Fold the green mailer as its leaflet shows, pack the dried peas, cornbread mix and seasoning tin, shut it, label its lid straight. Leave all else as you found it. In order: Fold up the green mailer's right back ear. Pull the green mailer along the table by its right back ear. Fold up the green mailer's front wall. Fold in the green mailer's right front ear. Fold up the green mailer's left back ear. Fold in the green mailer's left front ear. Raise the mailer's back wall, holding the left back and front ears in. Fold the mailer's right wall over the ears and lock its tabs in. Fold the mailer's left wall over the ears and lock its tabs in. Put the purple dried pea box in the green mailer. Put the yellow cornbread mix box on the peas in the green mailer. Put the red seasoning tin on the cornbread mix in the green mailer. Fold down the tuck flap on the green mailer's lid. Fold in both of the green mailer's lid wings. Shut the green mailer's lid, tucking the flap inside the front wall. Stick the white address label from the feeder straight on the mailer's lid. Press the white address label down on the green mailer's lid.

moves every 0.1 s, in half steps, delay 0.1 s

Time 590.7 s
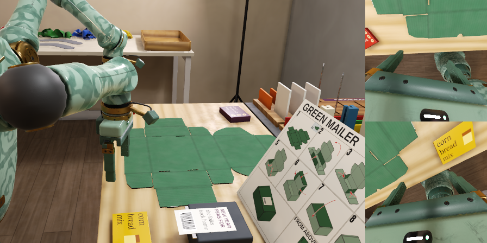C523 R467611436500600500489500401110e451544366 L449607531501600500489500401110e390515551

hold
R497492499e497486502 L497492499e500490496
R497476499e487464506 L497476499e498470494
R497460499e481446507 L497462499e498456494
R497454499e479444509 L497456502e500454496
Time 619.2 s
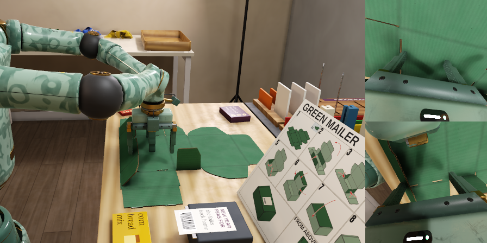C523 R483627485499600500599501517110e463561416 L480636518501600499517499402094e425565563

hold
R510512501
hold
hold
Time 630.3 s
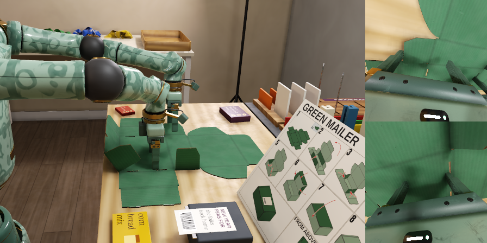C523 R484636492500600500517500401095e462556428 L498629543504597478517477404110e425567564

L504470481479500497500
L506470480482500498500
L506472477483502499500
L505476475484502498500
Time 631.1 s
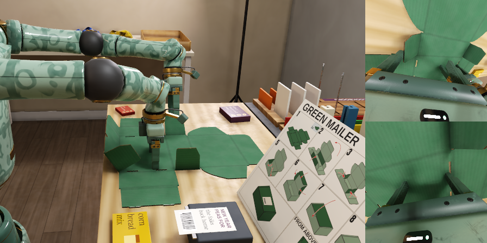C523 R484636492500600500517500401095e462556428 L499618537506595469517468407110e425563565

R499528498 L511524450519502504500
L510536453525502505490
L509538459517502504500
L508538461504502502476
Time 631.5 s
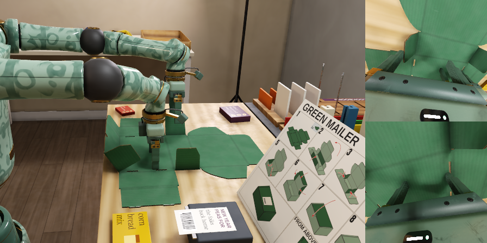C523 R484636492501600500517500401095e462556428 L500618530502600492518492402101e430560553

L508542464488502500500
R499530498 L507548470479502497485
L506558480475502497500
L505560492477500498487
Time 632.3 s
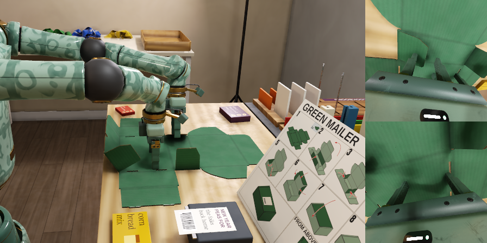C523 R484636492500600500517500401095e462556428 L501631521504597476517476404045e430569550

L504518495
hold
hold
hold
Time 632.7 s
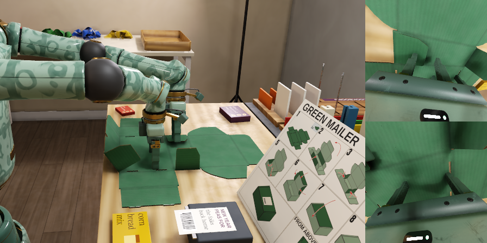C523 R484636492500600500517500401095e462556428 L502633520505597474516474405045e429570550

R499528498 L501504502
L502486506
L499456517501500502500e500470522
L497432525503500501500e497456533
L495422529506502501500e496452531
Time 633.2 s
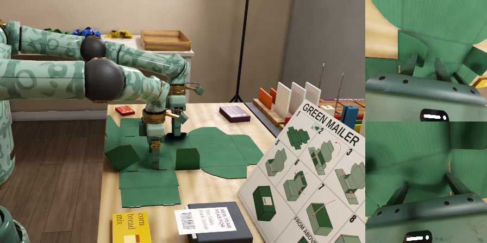C523 R484636492500600500517500401095e462556428 L501624523505597475516475405045e429564554

L477430531509514499504
L449452531508534497500
L418474532507554496495
L394490531507570493500
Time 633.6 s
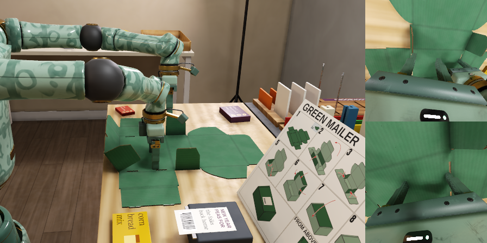C523 R484636492500600500517500401095e462556428 L490612530503598481493481402047e423558569

L380500528507578493486
L378502529507580493500
L378500529506582491490
L375502528506584491500
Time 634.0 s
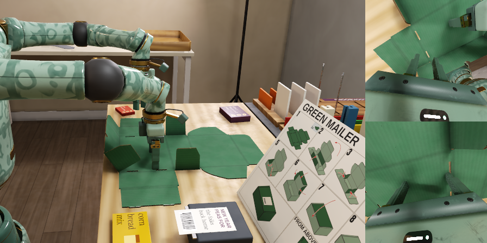C523 R484636492500600500517500401095e462556428 L463611536502599486438490423023e406560589

L378502529507582493490
L383502528507580493500
L401514523507570496493
L434536519503552498500
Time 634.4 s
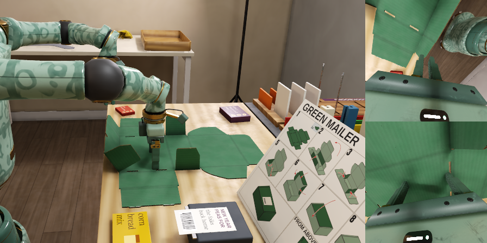C523 R484636492500600500517500401095e462556428 L438612541502600491405499469003e389562600

L473562513502532499495
L505584508501514502500
L532570505
L553530504
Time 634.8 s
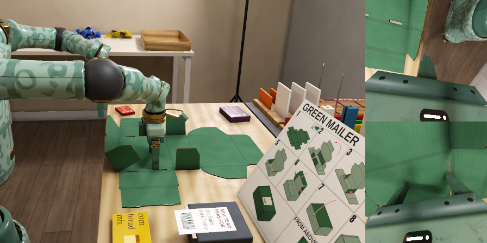C523 R484636492500600500517500401095e462556428 L437626543501600492401500483000e386570600

L564500497
L568488484
L565488465
L555488445
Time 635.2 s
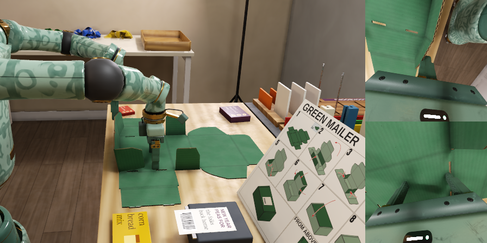C523 R484636492500600500517500401095e462556428 L450625540501600491401499483000e397570594

L543492437
L530496436
L515502443
L501510450499500498500
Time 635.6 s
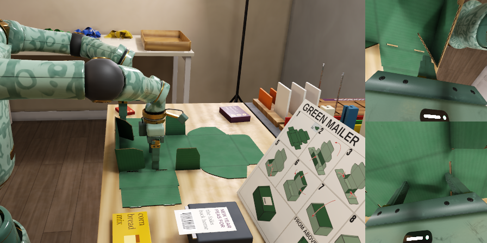C523 R484636492500600500517500401094e462556428 L456624527501600492401499483000e408570585

L492516462
L487518468
L490514478
hold
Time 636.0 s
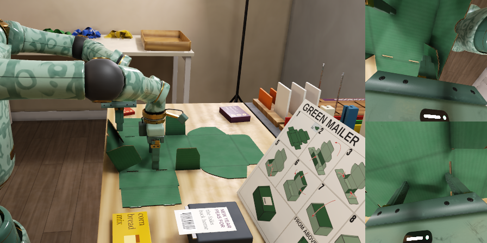C523 R484636492500600500517500401094e462556428 L454627520501600492401500483000e410572582

hold
hold
hold
hold
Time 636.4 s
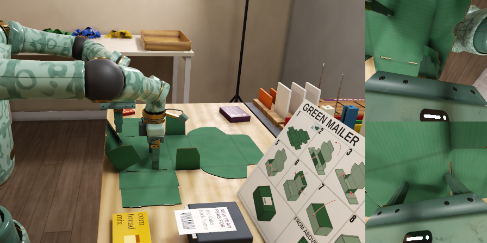C523 R484636492500600500517500401094e462556428 L454627520501600492401500483000e410572582

L504504502
hold
L504502502
L504502502
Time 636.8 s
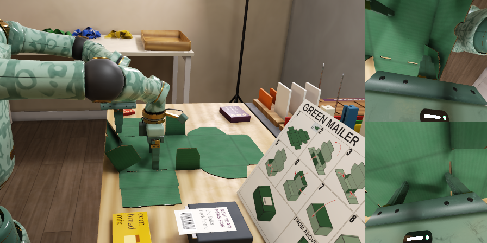C523 R484636492500600500517500401094e462556428 L454627520501600492401500483000e410572582

hold
L504500502
L520482516
L537460531
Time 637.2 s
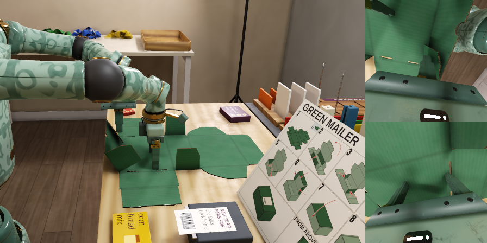C523 R484636492500600500517500401094e462556428 L456625521501600492401500483000e410571582

L538444537
L534436535
L539442532
L549458528503500501512
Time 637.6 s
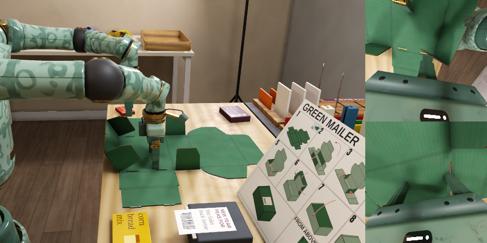C523 R484636492500600500517500401094e462556428 L464612529501600491401500483000e411563584

L567482526506500501500
L582500523506500501540
L589508524507500500533
L590512525507500500540
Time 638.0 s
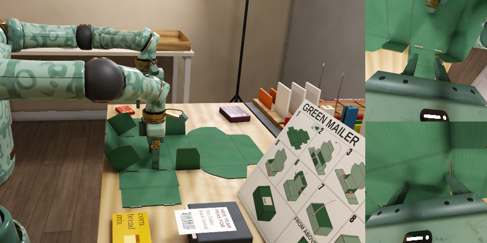C523 R484636492500600500517500401094e462556428 L480610534500600495401499483045e419561575

L582512521507500500540
L571510518507500500536
L554508513
L535506511503500498500
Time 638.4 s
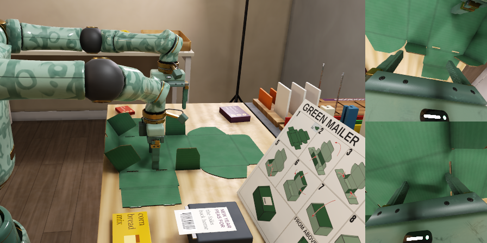C523 R484636492500600500517500401094e462556428 L494612538499600499401499484110e427561561

L519504507
hold
L504504500
hold
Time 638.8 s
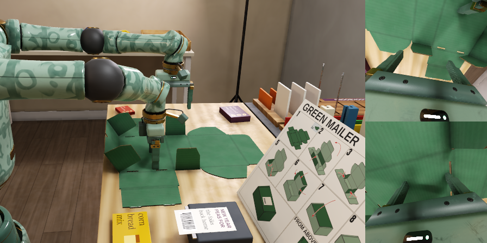C523 R484636492500600500517500401094e462556428 L496612539500600500401500484110e427561559

L504504500
L516520502
L527540502
L519562500
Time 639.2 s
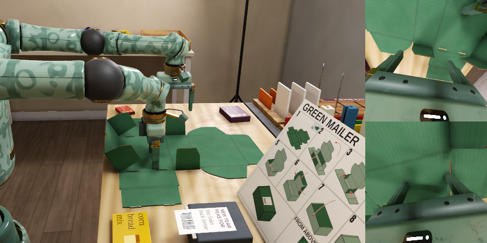C523 R484636492500600500517500401094e462556428 L499616539500600500401500483110e429562555

L502576499
L487556499
L477522498
R499526498 L475494497
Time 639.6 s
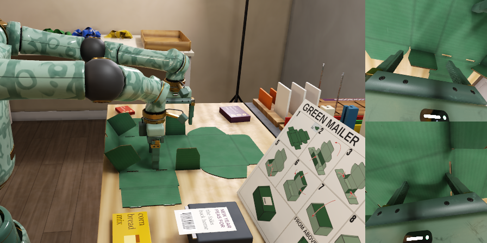C523 R484636492500600500517500401094e462556428 L497627538500600500401500483110e427569557

L477478498
L476472496499500503500
L471472495499500506500
L466476496498500508500
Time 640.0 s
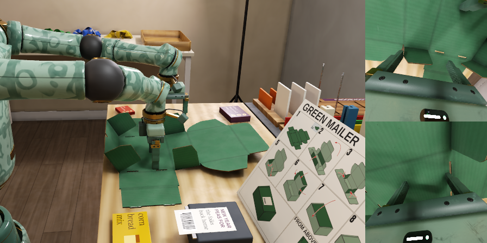C523 R484636492500600500517500401094e462556428 L491620537500600500401500483110e424566564

L463480495498500511500
L457488492498500516500
L454492492498500518500
R501526497 L451498491497500521500
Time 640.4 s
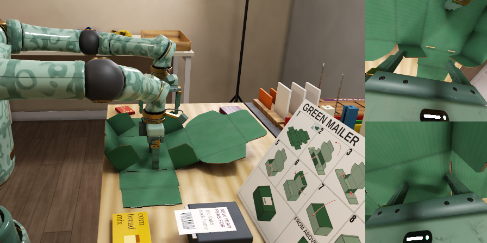C523 R484636492500600500517500402095e462556428 L483614536495600499402495483110e422563569

L452504493495500522500
L452512493497500521500
L455520493496500519500
L461526494
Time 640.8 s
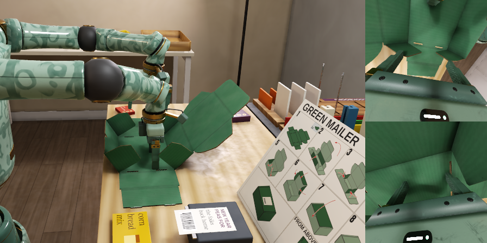C523 R484636492500600500517500402095e462556428 L474612534486599498402486483110e420561573

R501528497 L465532497
L470540498499502503500
L478544500501504497500
L491538501500504500500
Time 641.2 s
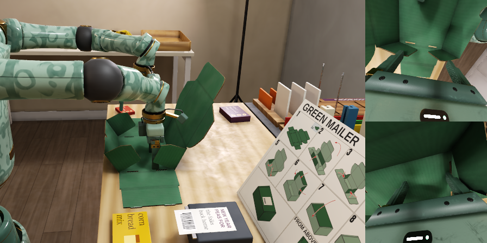C523 R484636492501600500517500402095e462556428 L468615534492600499402492484108e416563578

L504532502497502507491
L512530504497502509500
R501530497 L514532503498502508485
L512532504500502504500
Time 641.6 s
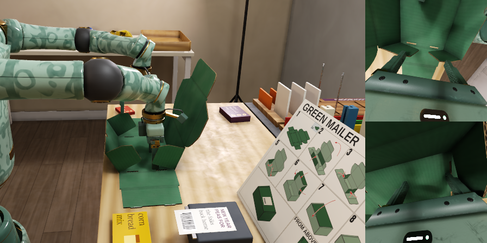C523 R484636492501600500517500402095e462556428 L469616534495600499401495485087e415564579

L512530504501502502492
L514534503501502497500
L513534501501502494492
L510534489501498497500
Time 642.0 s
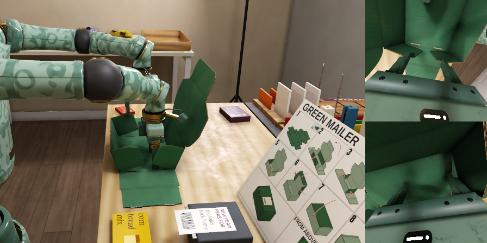C523 R484636492501600500517500402095e462556428 L471616534503600501401503486069e415566579

L509534473499496503507
L508534464
L505538468
L504534481
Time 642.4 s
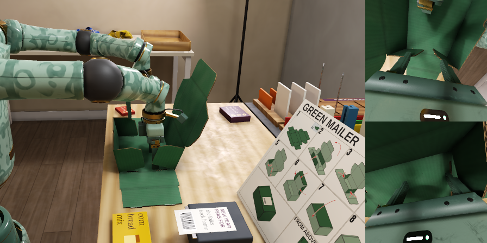C523 R484636492501600500517500402095e462556428 L473617527504600501401504484075e418566575

hold
L502526503499498506500
hold
hold
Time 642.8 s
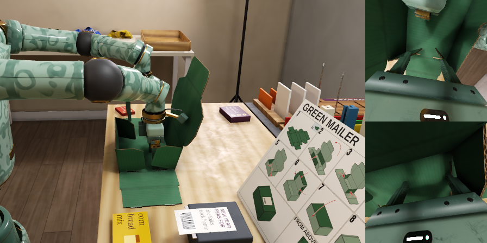C523 R484636492501600500517500402095e462556428 L473618526504600500401504483075e418567575

L502526506500500507495
L502528506
L503528508
L503530508
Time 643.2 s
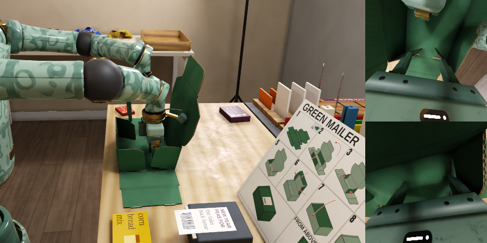C523 R484636492501600500517500402095e462556428 L473618526504600500401504484069e418567575

L503530508502498506493
hold
L503528508502498506495
hold
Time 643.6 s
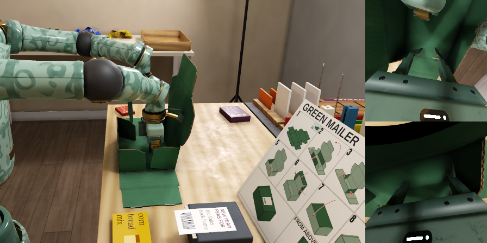C523 R484636492501600500517500402095e462556428 L473619526504600500401504483055e418567575

L505528508500500504495
L505528508
L505528508
hold
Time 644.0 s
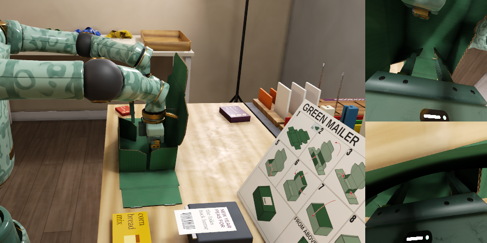C523 R484636492501600500517500402095e462556428 L472620526503600500401503484049e418568575

L505530508
hold
hold
R496472493
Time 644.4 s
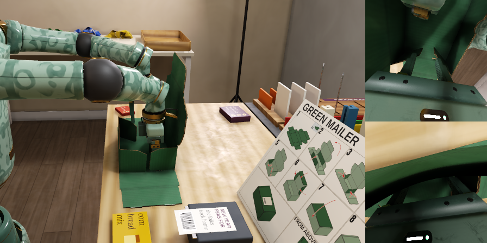C523 R484636492501600500517500402095e462556428 L472620526503600500401503484049e418568575

R489438486500500500478 L507530507
R494410487502500492500 L505530508502498503500
R500398488501500487460
R512392492503500486474
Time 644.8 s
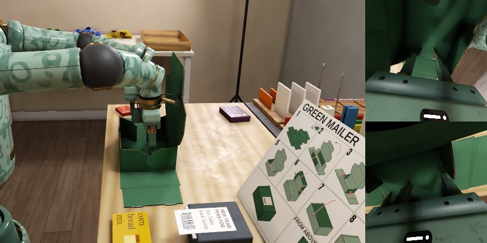C523 R482619489506600501517500402051e462543421 L473620526502600500401502484049e418568574

R525400494503500486469
R546416501501502490500
R565436508500500496488 L504530507
R578462514
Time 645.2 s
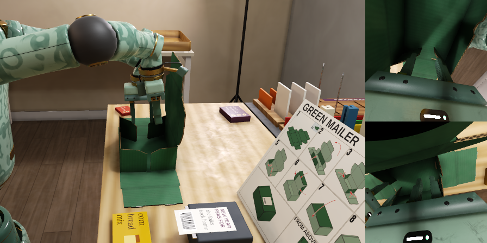C523 R491599489514599502517500402005e460533420 L473620526502600500401502484049e418568574

R584482515500500500495
R575500513
R561510510
R546512508
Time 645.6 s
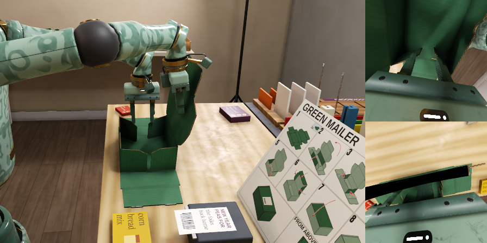C523 R505597492513599503517500402000e460538429 L473620526503600500401503484050e418568574

R532510505
R518508502
hold
L502530506
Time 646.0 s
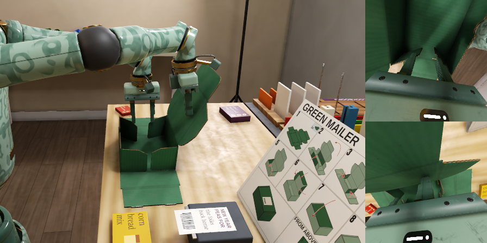C523 R509598492514599503517500402000e460540432 L473620526503600500401503484050e418568574

hold
R499506498
R468506480e505474452
R432508458500500500510
R413510442
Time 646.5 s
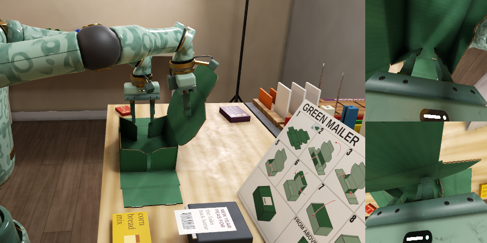C523 R504598489514599502517500402000e461536422 L473620526503600500401503484049e418568574

R411514436500500504519
R429524427501500509500
R453536416501500513535
R473544410501500516500
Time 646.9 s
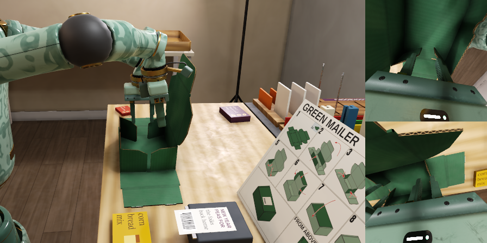C523 R487602473512599503518501402035e460533401 L473620526502600500401502484049e418568574

R481548408499500517540
R485560414500500514535
R493572426500500512524
R500586441
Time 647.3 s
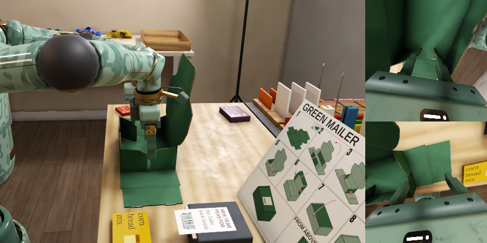C523 R483613454502600504517504402105e457541385 L473620526502600500401502484049e418568574

R505596456
R505582475499500503500
R505556490
R503534498
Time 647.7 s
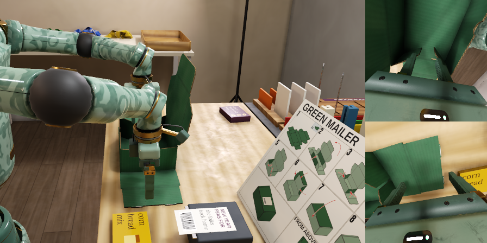C523 R484631446499600504517505402110e457551381 L473620526502600500401502484049e418568574

R503522501
R503512501
R504506502
hold
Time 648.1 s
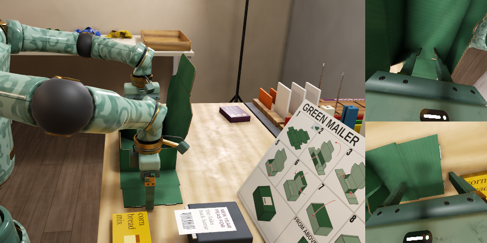C523 R484635445499600504517505402110e457553381 L473620526502600500401502484049e418568574

hold
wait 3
R505504504
hold
hold
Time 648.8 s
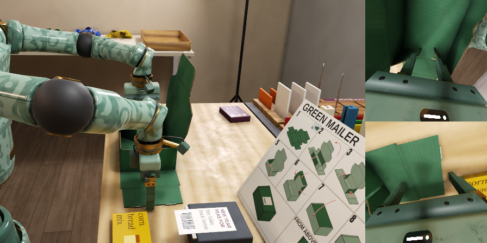C523 R484635446499600505517505402110e457553382 L473620526502600500401502484049e418568574

R504502502
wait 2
R508504505
R513508509500498500500
R510508508
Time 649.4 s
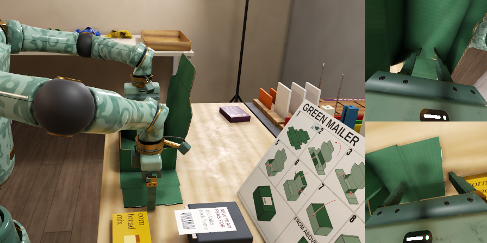C523 R485636446499600505518505402110e457554383 L473620526502600500401502484049e418568574

R505508504
hold
R504506502
R502506506
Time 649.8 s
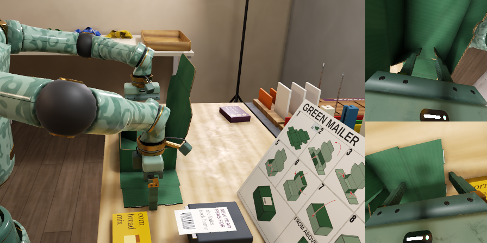C523 R486636447499600504518504402110e458554383 L473620526502600500401502484049e418568574

R500506512
R501506516
R500504519
R500504519
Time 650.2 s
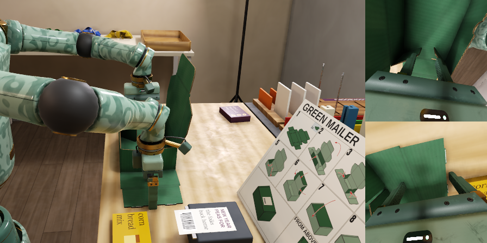C523 R485637448499600503518503402110e458554385 L473620526502600500401502484049e418568574

R502504518
R501504513
R501504513
hold
